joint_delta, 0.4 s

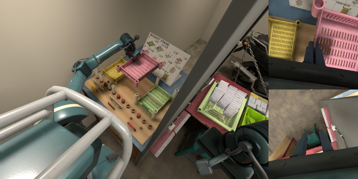R joints 132 41 -93 104 -52 106 -113, 359 -162 471, 0 0 -100, 0 100 0, 32. L joints 67 57 -45 72 -117 85 14, 593 484 271, 42 7 -91, 14 -99 -1, 3. Torso joints 467. Base. Camera 140 -69 897, 37 44 -82, 81 -59 5

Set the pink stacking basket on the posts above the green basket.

R500501500501500500500500 L500435474579460526631498 B500500500
